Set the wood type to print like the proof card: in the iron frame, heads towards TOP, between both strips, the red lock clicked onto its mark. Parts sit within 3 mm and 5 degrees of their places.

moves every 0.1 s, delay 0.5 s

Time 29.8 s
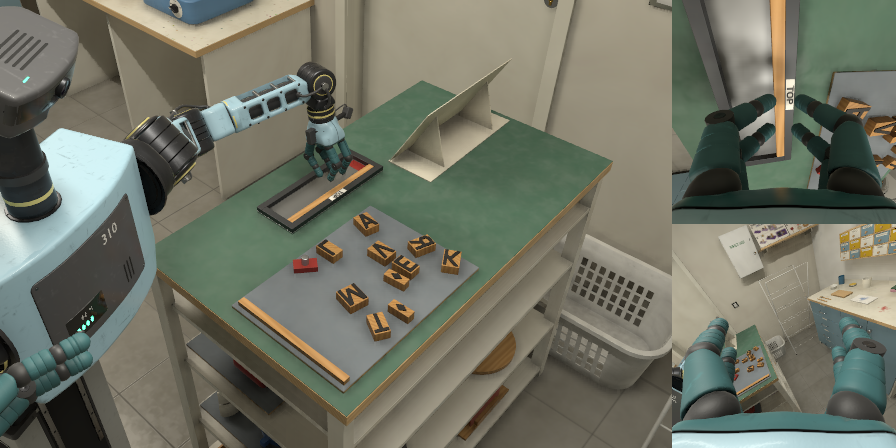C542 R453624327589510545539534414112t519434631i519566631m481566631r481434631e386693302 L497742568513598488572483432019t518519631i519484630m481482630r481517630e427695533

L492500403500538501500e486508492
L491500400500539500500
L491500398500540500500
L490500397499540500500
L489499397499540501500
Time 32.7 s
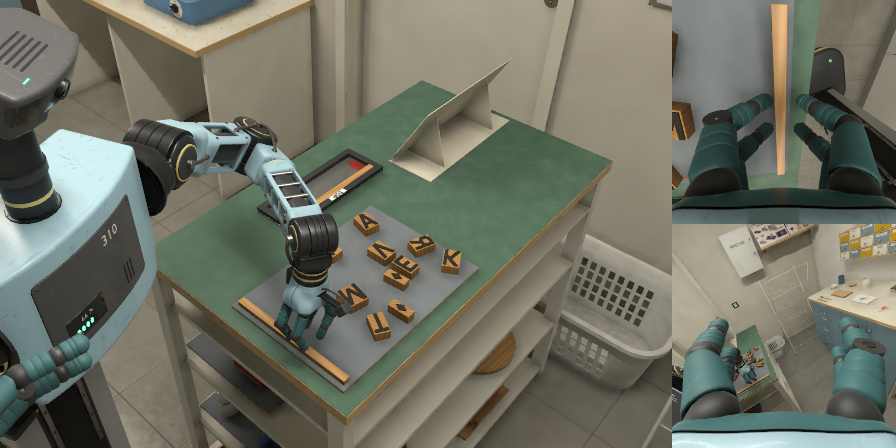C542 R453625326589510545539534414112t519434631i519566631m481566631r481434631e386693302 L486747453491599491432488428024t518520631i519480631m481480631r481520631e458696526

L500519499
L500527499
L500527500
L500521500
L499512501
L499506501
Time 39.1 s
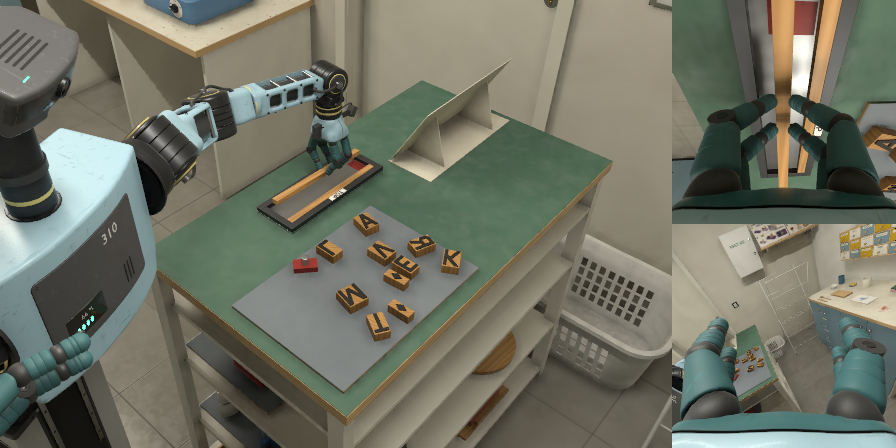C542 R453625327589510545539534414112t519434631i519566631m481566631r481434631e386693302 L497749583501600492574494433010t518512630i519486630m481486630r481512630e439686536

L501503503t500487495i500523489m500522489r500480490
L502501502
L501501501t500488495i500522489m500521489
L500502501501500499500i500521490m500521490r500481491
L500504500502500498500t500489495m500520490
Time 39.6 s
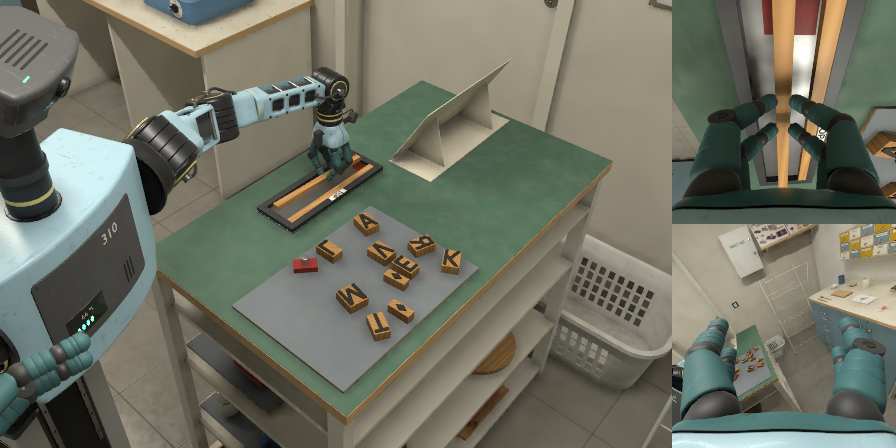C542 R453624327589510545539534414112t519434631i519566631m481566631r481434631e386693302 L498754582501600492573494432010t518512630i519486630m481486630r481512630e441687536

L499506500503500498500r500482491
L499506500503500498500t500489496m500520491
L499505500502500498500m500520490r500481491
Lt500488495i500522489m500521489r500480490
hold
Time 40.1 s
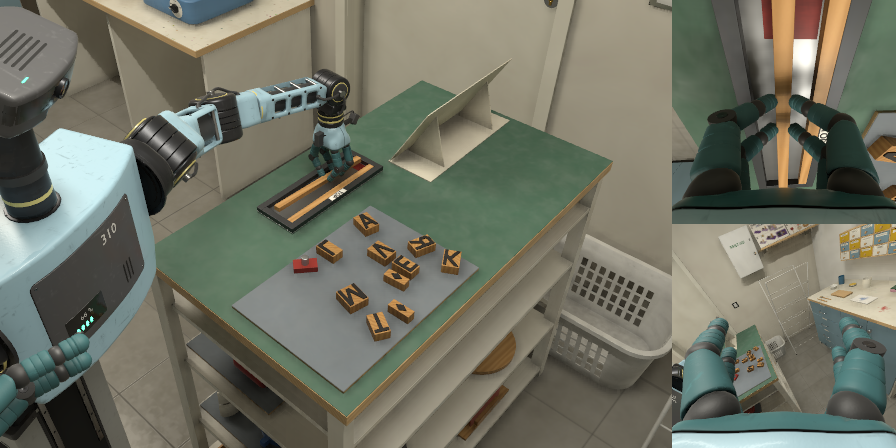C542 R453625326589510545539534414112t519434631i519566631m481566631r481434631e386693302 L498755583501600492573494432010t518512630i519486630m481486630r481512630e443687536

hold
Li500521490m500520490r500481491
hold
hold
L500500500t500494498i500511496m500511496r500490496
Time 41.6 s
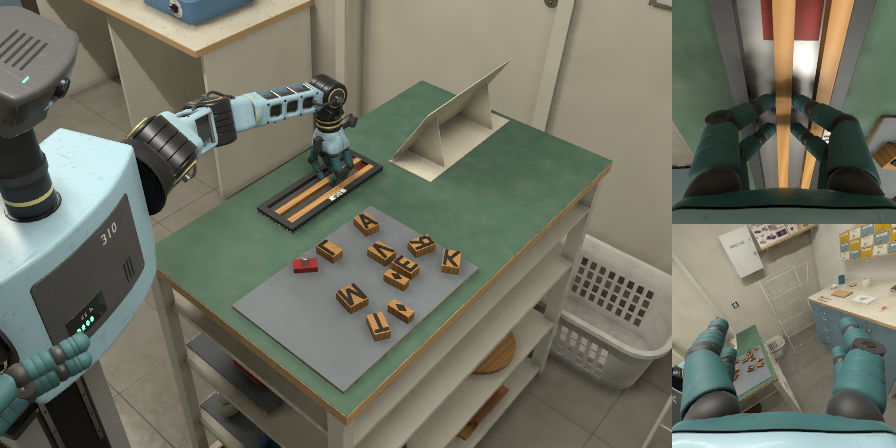C542 R453625327589510545539534414112t519434631i519566631m481566631r481434631e386693302 L498757583504600496573494432017t518516630i519483630m481483631r481516631e440689535

L495499496504500503500
L489497489508500508500
L482495482514499514500t500501500i500501500m500499500r500502500
L479494478516499517500t500502500
L480495481515499515500i500500501m500498500r500502500
L483496490510500511500t500502500r500502500
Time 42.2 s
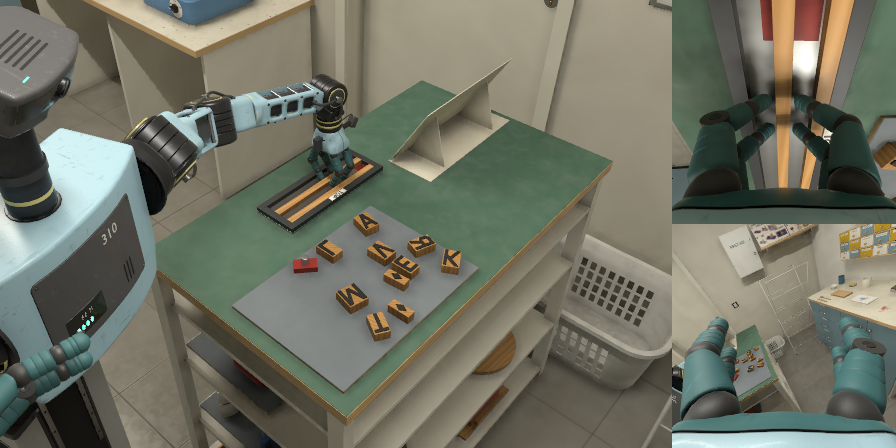C542 R453625327589510545539534414112t519434631i519566631m481566631r481434631e386693302 L498757583503600496573495432022t518518631i519479630m481481630r481518631e440689535

L484498500
L484499508
L484500512e493503499
L485500511e494507497
L489499508e496509496
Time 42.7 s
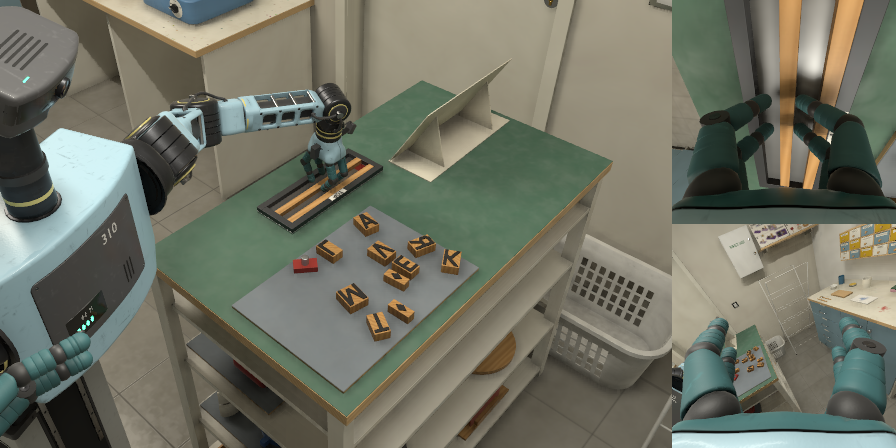C542 R453624327589510545539534414112t519434631i519566631m481566631r481434631e386693302 L492756578488599512573517433024t518520631i519480630m481480631r481520631e432689536

L494499504e498508496
L498500501
L501499498i500502499
L502496497500500500500t500496499i500507498m500505499r500493498
L503490496498500498500t500493498i500512496m500510497r500488497
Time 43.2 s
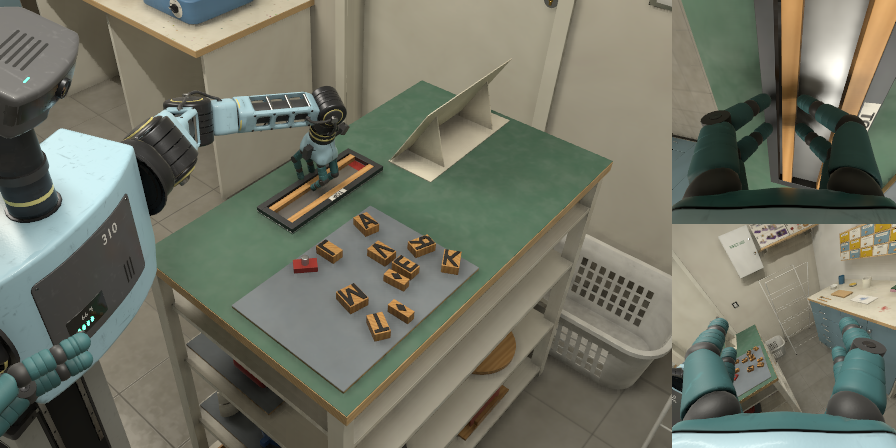C542 R453625327589510545539534414112t519434631i519566631m481566631r481434631e386693302 L486755580483597516571524434026t518521631i519479631m481479631r481521631e429689536

L502482497497500496500t500493498i500512496m500512496r500488496
L501480498496500496500t500503501i500495501m500496501r500504501
L500482499497500496500i500491503
L500488499m500491503r500509503
L500493500
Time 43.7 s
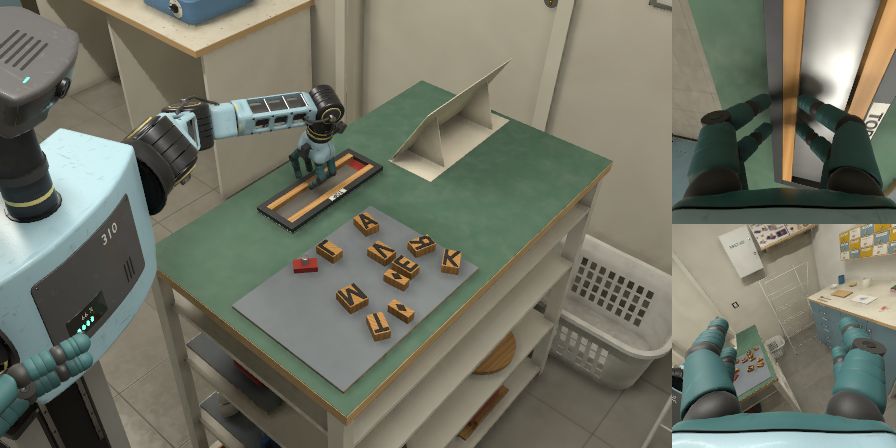C542 R453625327589510545539534414112t519434631i519566631m481566631r481434631e386693302 L486755580483597516571524434024t518521630i519480631m481480630r481521631e429691535

hold
L499498500
hold
hold
hold
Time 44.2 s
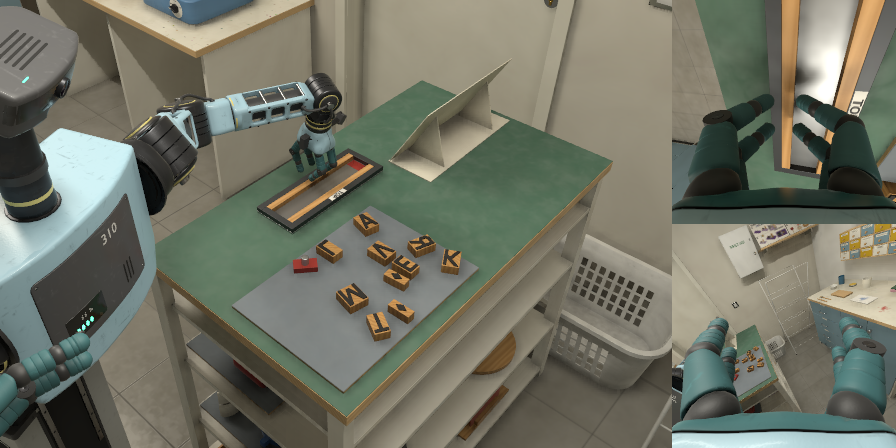C542 R453625327589510545539534414112t519434631i519566631m481566631r481434631e386693302 L486749579487598512572518433023t518521631i519481631m481481630r481519630e427690535

L499497500t500512500i500487500m500488500r500512500
L499493500t500524500i500475500m500476500r500524500
L500485499t500525500i500474500m500474500r500526500
L500478498
L502477494
L505480487500500499500
L511487474501500497500
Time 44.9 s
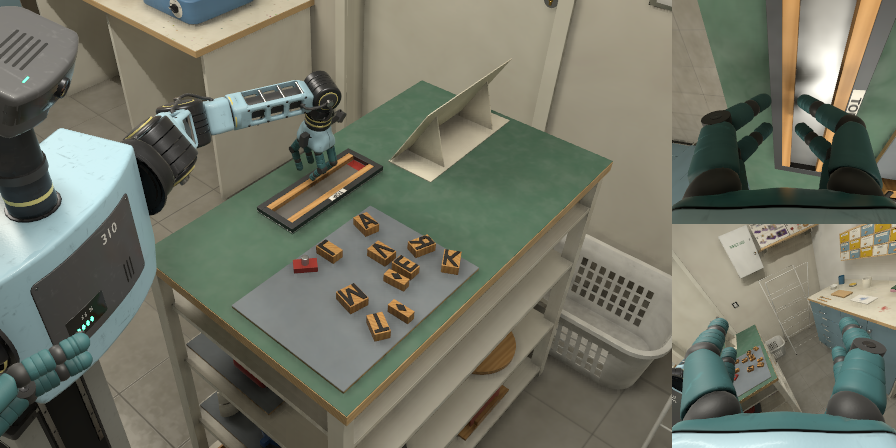C542 R453625327589510545539534414112t519434631i519566631m481566631r481434631e386693302 L486748579488598512572517433029t518523631i519478631m481478631r481522631e427690535

L517492460502500495500
L524496444503501493500
L530497431504501491500e495516492
L535498420505501490500
L538498414505501489500
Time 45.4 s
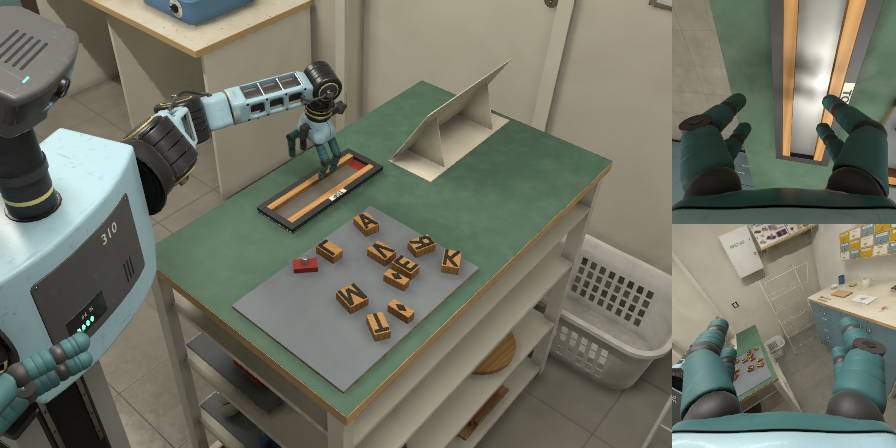C542 R453624327589510545539534414112t519434631i519566631m481566631r481434631e386693302 L487741578488598512572517433079t518548631i519452631m481452631r481547631e426689536

L539498411505501488500
L539498410505501488500
L539497410504501488500
L539497410504501488500
L539498410504501488500
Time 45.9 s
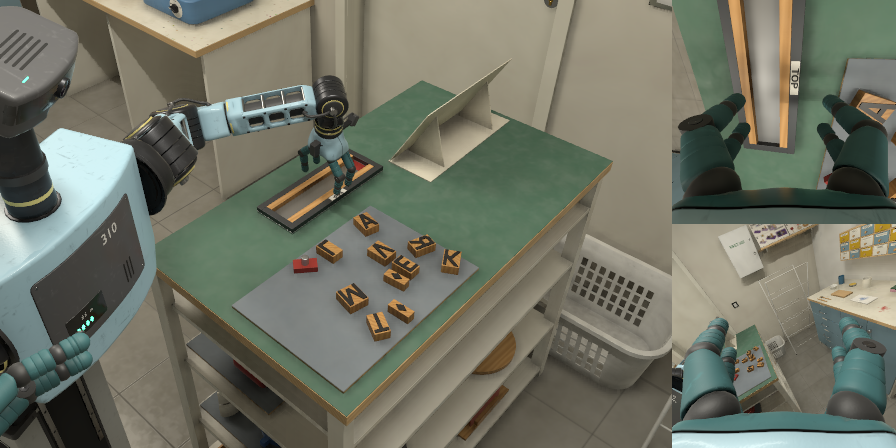C542 R453625327589510544539534414112t519434631i519566631m481566631r481434631e386693302 L497739558497598518573515433080t518548631i519452631m481452631r481548631e424693534

L538499410504501488500e567482496
L536500415504501488500e571482489
L534502422504500489500e565499477
L530505431504500490500e555514467
L528508439503500491500e546523462
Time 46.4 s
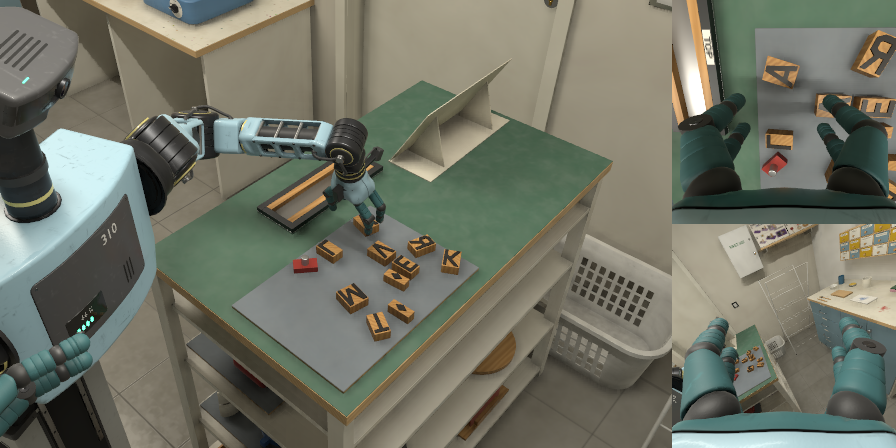C542 R453625326589510544539534414112t519434631i519566631m481566631r481434631e386693302 L512739524511596526574509434080t518548631i519452631m481452631r481548631e434694533

L522510450503500492500e536517467
L516510463502501494500e527509476
L510508477e517501486
L505506489e510497494
Le505496499
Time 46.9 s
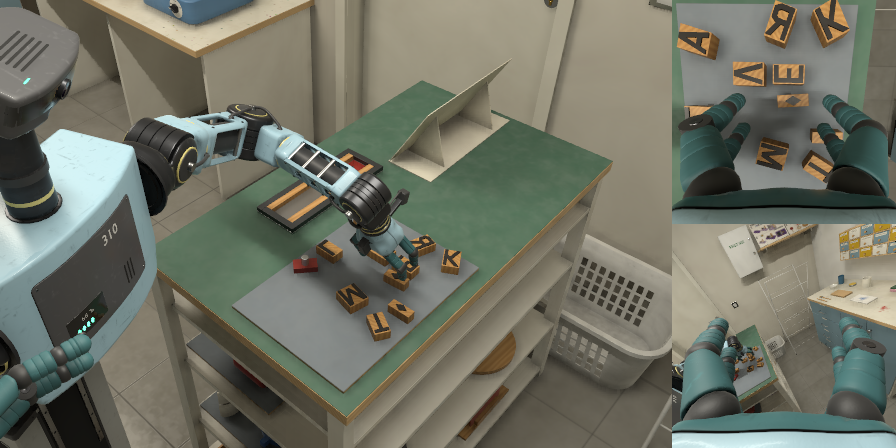C542 R453625326589510544539534414112t519434631i519566631m481566631r481434631e386693302 L527739492524591533575504434080t518548631i519452631m481452631r481548631e459691528

hold
hold
hold
hold
hold
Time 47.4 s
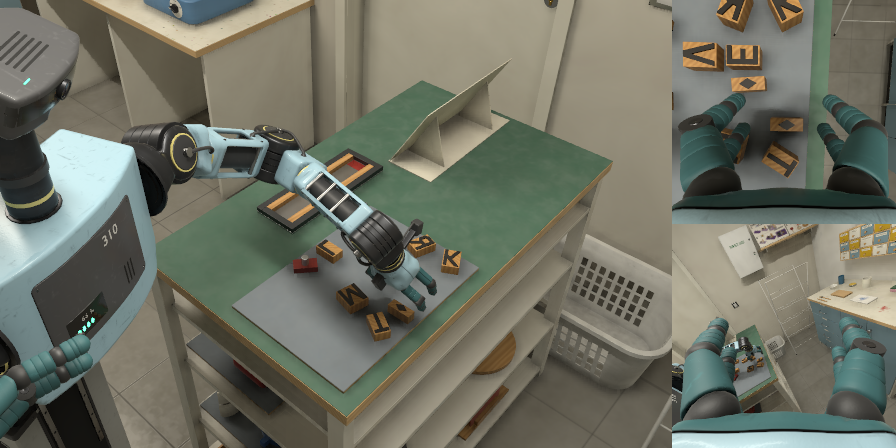C542 R453625326589510545539534414112t519434631i519566631m481566631r481434631e386693302 L533743478530588536575501434080t518548631i519452631m481452631r481548631e470696519

hold
L499500501
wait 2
L500503501500500499500t500490500i500509500m500509500r500491500
L500507501t500488500i500511500m500512500r500488500
L500516500t500488500i500511500m500512500
L499522500t500490500i500511500m500512500r500489500
L499522500t500495500i500505500m500505500r500495500
L499517500t500496500i500505500m500505500r500495500
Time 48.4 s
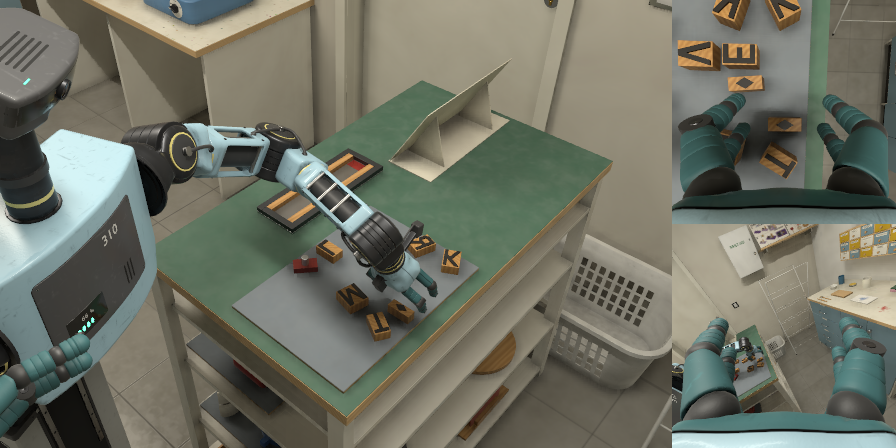C542 R453625326589510545539534414112t519434631i519566631m481566631r481434631e386693302 L534744478531588535575500433080t518548631i519452631m481452631r481548631e470695519

L499510500t500497499i500504499m500504499r500496499
Lt500491498i500514497m500514497r500486497
Lt500497500i500505499m500505499r500495499
Lt500501501i500499500m500501500r500499500
Li500495501
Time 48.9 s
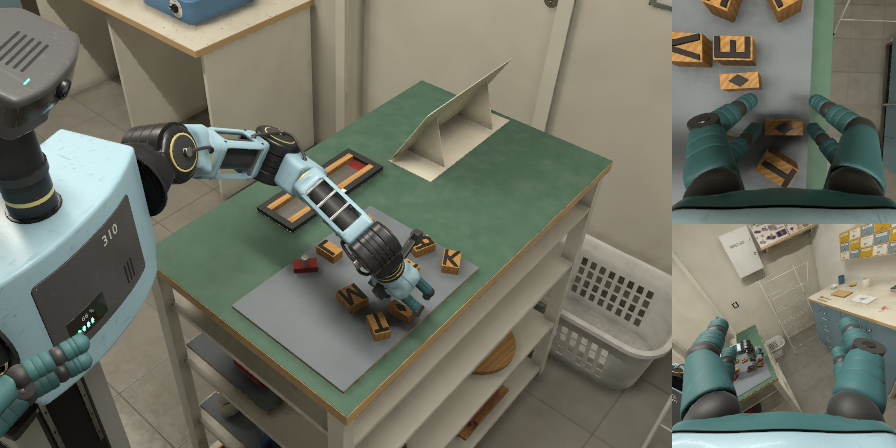C542 R453625326589510545539534414112t519434631i519566631m481566631r481434631e386693301 L534749478531588535575500434051t518533631i519466631m481466631r481534631e469696519

Lm500501501
Lr500498501
hold
L499497501m500502500r500497500
L499493501
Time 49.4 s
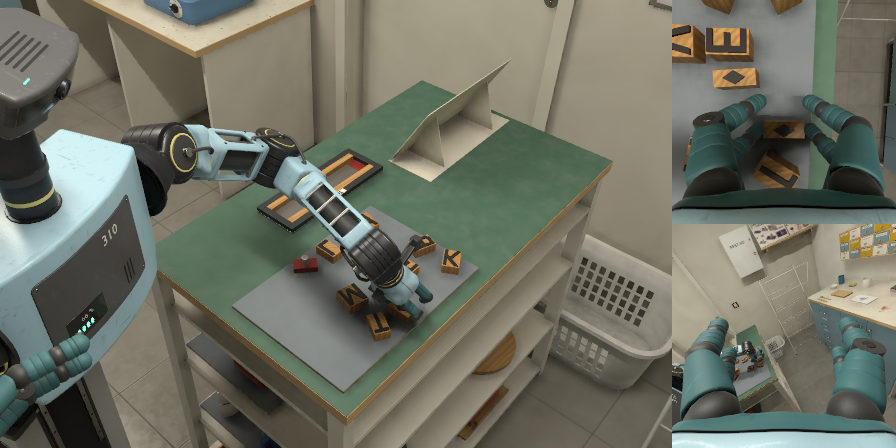C542 R453625326589510545539534414112t519434631i519566631m481566631r481434631e386693302 L534752477532588535575500433038t518528631i519473630m481469631r481532631e469697518

L499484501m500503500r500496500
L499474502
L496468505m500503499
L491467511m500504499r500496499
L482475522501500501500
L472484535
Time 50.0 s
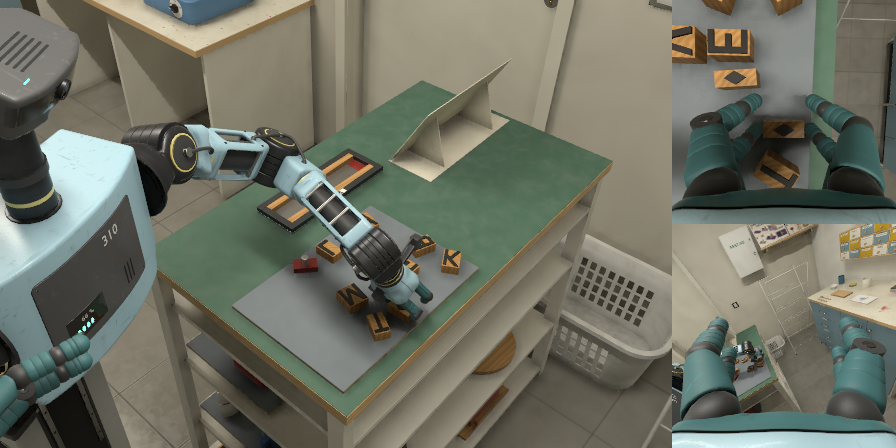C542 R453625326589510545539534414112t519434631i519566631m481566631r481434631e386693302 L534751478532588535575500433044t518530631i519470631m481468632r481532631e469697518

L462492549502500502500m500504499
Re500499500 L455496557502501502500r500496499e481381533
L447498564503501503500m500505499e483359514
L442498569502500504500e479362495
L438498574502499505500
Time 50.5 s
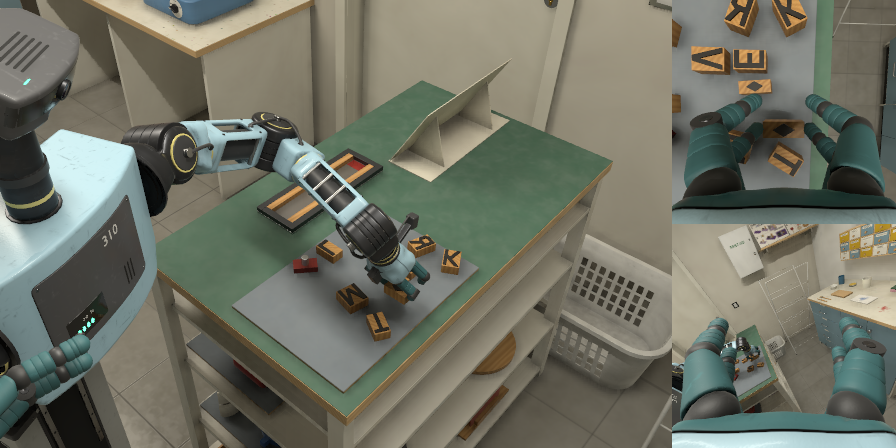C542 R453625326589510545539534415112t519434631i519566631m481566631r481434631e386693302 L531740481532588535575500433044t518530631i519470631m481468631r481531631e469691523

L436498577501498505500
L435498579502498505500r500495499
L436499579m500505499
L437500577502499504500
L439502573502499504500m500506499
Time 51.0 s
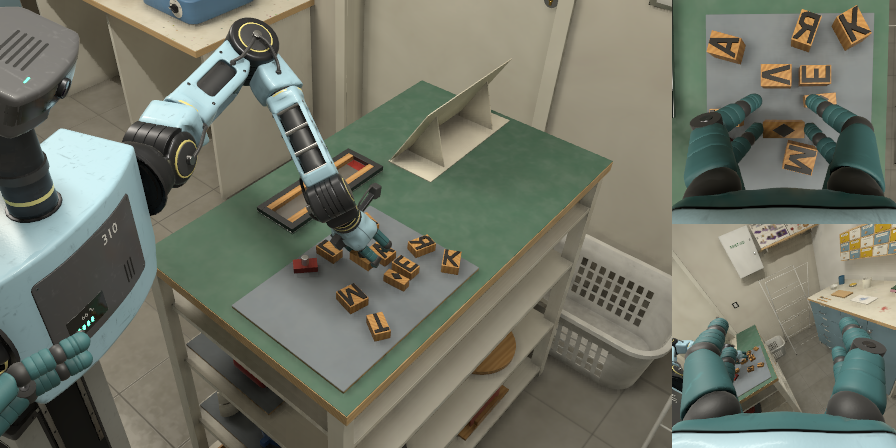C542 R453625327589510545539534414112t519434631i519566631m481566631r481434631e386693302 L514740504531587537573503432044t518530631i519470631m481469631r481531631e461651533

L445506565m500506500r500495499e466492502
L452510556502500503500e466503508
L463512542502500502500r500494499e469511512
L473512529502500502500e475513512
L484509517m500506499e482512509
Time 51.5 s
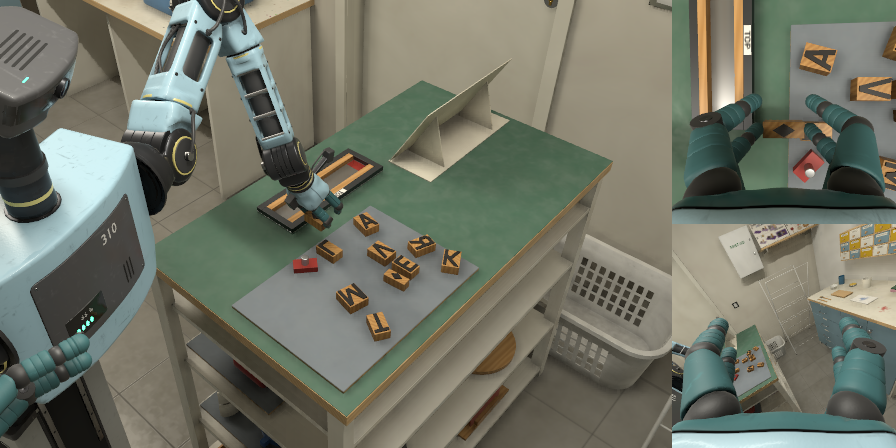C542 R453625326589510545539534414112t519434631i519566631m481566631r481434631e386693302 L490739533527588540573508432044t518530631i519469631m481469631r481531631e448623526

L492506509e488509507
Lm500507499
L499501501
L499501500
Lr500493500
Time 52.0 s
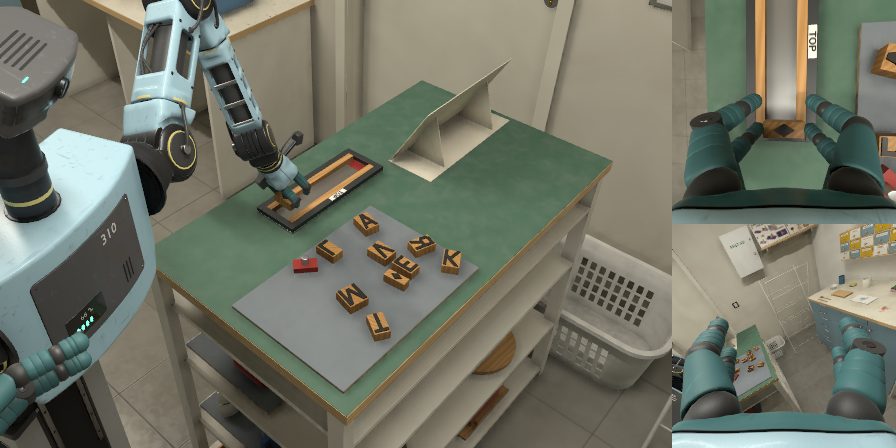C542 R453624327589510545539534414112t519434631i519566631m481566631r481434631e386693302 L475743552525588541573511433044t518530631i519469631m481469631r481531631e435623529

hold
hold
Lm500507498r500493499
L499500500
L499502500
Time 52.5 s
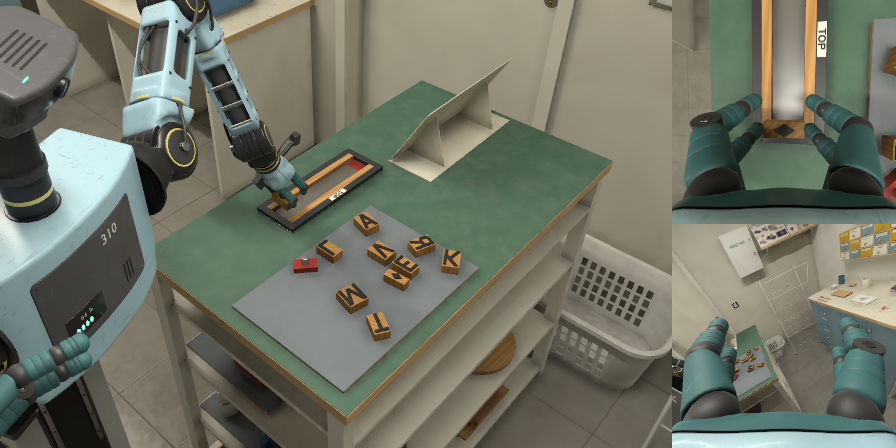C542 R453625326589510545539534414112t519434631i519566631m481566631r481434631e386693302 L473744553524587542573512433044t518530631i519470631m481469631r481531631e432625530

L499507499499500501500
L500512499r500492498
L500514499
L501512499
L501509498m500508499
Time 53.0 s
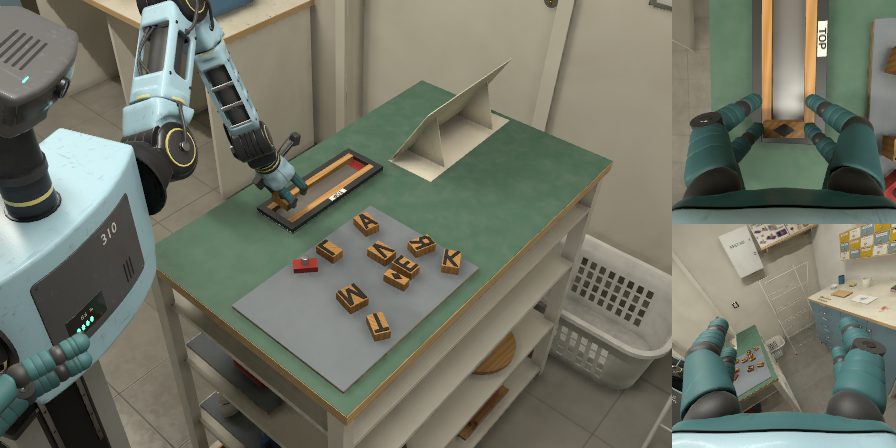C542 R453625326589510545539534414112t519434631i519566631m481566631r481434631e386693302 L473745553524587542573512433044t518530631i519470631m481469631r481531632e432625531

L501505498
L501503498499499500500
L500502499499499499500
L499503501497500497500e486505503
L497505502494500494500m500509499
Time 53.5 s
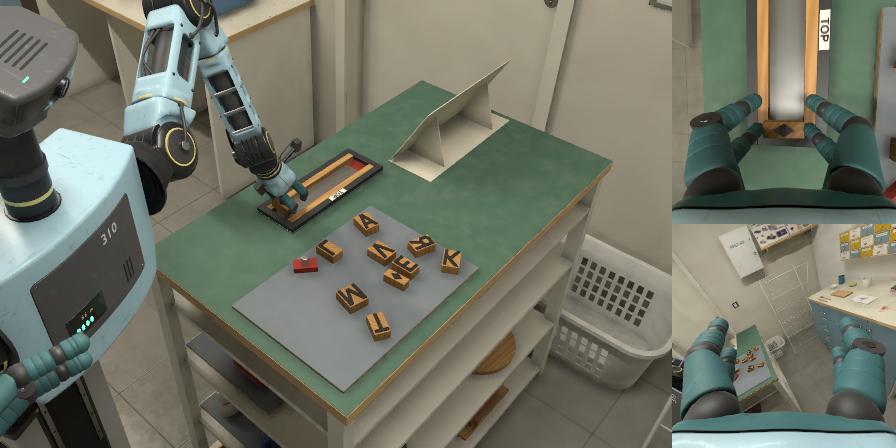C542 R453625327589510545539534414112t519434631i519566631m481566631r481434631e386693302 L474749553523588541573512433044t518530631i519470631m481469631r481531631e434628532

L496506502493500492500e469511505
L495505501494500493500e470511504
L495504500496500495500m500510499r500493499e475510503
L496502499e483506501
L497501498e490503500
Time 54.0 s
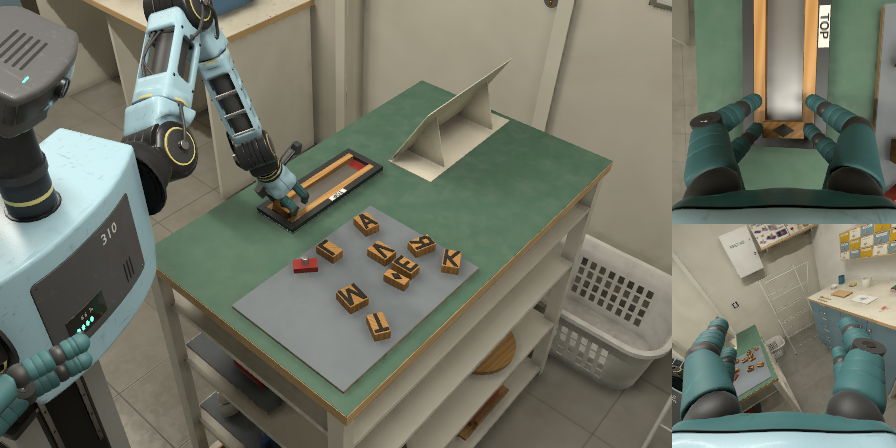C542 R453625326589510545539534414112t519434631i519566631m481566631r481434631e386693302 L474750552524588540574510433044t518530631i519470631m481468631r481530631e434630533

Le495501500
hold
hold
hold
Lt500506500i500494500m500504499r500498500
